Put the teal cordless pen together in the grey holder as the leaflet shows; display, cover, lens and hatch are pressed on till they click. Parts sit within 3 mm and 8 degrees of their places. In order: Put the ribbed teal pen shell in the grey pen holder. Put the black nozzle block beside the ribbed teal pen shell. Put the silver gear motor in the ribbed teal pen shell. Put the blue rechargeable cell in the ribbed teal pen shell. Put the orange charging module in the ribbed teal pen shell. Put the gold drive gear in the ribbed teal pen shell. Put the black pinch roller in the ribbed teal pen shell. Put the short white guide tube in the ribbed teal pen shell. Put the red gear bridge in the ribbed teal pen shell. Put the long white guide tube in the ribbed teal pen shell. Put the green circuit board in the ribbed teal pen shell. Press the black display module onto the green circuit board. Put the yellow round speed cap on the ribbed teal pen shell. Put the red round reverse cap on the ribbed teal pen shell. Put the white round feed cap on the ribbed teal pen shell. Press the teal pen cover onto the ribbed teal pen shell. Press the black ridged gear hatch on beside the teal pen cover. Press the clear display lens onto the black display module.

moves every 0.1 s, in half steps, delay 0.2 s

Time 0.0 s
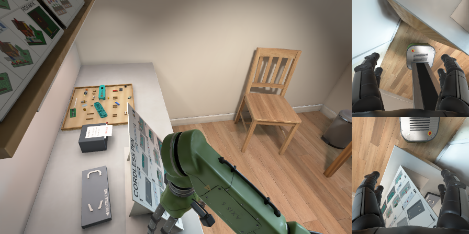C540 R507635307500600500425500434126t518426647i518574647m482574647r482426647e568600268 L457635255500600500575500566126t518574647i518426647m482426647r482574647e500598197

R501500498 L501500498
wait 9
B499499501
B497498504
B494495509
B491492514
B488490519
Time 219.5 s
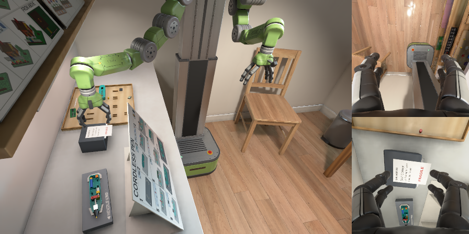C540 R417652420500600502594500533083t519451647i518550647m482549647r482450647e468590477 L612624479500600500402500478126t518574647i518426647m482426647r482574647e603587551

L501504506
Re498508499 L501510506e500510500
R501496503e498514499 L502514501e501516498
R502496501e498518499 L502520501e499520497
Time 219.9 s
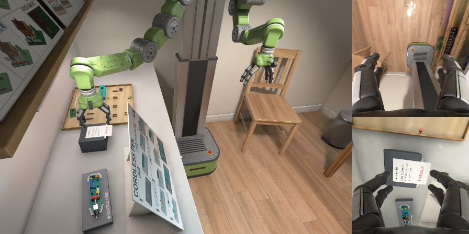C540 R417652420500600502594500533083t519451647i518550647m482549647r482450647e468590478 L612624479500600500402500478126t518574647i518426647m482426647r482574647e603587551

Re498518499 L502522501e501524498
Re498520499 L501528503e500528500
Re497520498 L501530503e500532500
Re497520498 L502534504e499536497
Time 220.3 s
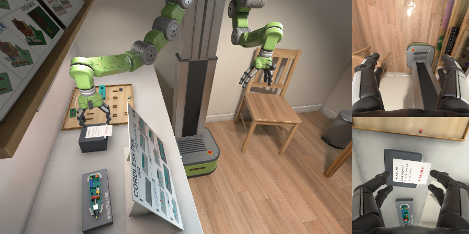C540 R417652420499600502594500533083t519451647i518550647m482549647r482450647e468594477 L612628479500600500402500478126t518574647i518426647m482426647r482574647e603592551

R502496504e498520496 L502538504e499538497
Re496518495 L502536501e499534497
Re496516495 L502530501e499528497
Re496512495 L502524501e500524500
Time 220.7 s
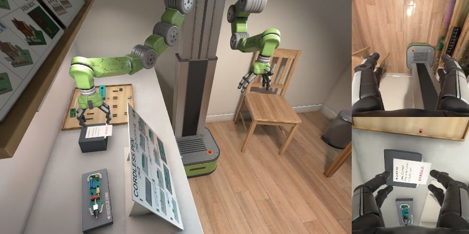C540 R417652420499600502594500533083t519451647i518550647m482549647r482450647e467599477 L612636479500600500402500478126t518574647i518426647m482426647r482574647e603599551

Re498510496 L502520504e500520500
Re498508496 L502516504e500516500
Re498508496 L502512504e499512497
Re498506496 L501510503e499512497
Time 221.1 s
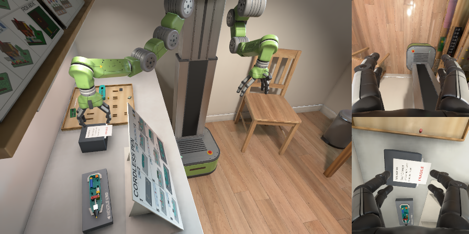C540 R417652420499600502594500533083t519451647i518550647m482549647r482450647e467602477 L612641479500600500402500478126t518574647i518426647m482426647r482574647e603604551

Re498506496 L501510503e499510497
Re498504496 L502510501e499510497
Re499504497 L502510501e499508497
L501506503e500508500
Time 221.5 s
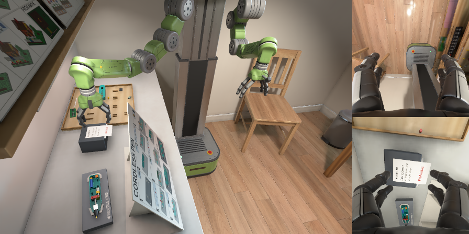C540 R417652420500600502594500533083t519451647i518550647m482549647r482450647e467604476 L612644479500600500402500478126t518574647i518426647m482426647r482574647e603607551

L502504504
hold
Re499500497 Le499500497
L502502501
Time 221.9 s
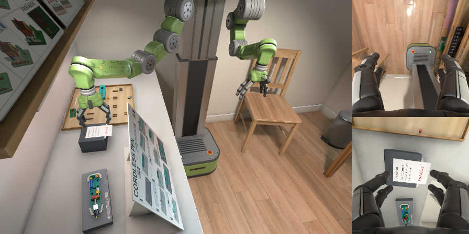C540 R417652420499600502594500533083t519451647i518550647m482549647r482450647e467604476 L612646479500600500402500478126t518574647i518426647m482426647r482574647e603609551

hold
L501500503
hold
Re499500497 Le499500497
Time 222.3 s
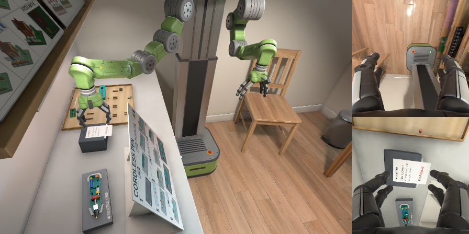C540 R417652420500600502594500533083t519451647i518550647m482549647r482450647e467605476 L612646479500600500402500478126t518574647i518426647m482426647r482574647e603609551

L502502501
hold
hold
hold
hold
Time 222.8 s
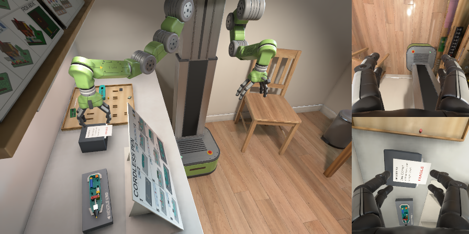C540 R417652420500600502594500533083t519451647i518550647m482549647r482450647e467605476 L612646479500600500402500478126t518574647i518426647m482426647r482574647e603609551

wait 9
R487502523500514500500
R471506546500528500500
R457510565500538500500
R449510577499544502500
R444514585497548501500
